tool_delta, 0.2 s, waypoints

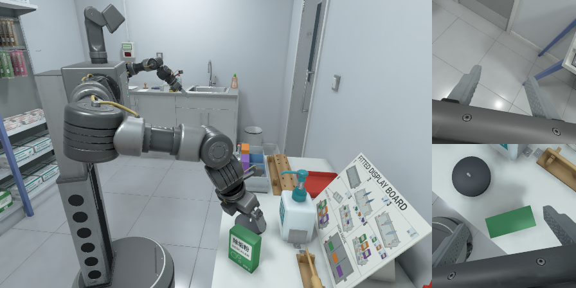R 91 459 566, 33 89 31, 69 0 -72, 110. L -197 317 1659, 67 72 18, 25 0 -97, 65. Base. Camera 607, 0 38 93, 100 -1 0

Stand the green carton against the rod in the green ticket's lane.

R484509514503500493500 L501499501500500500500 B499500500
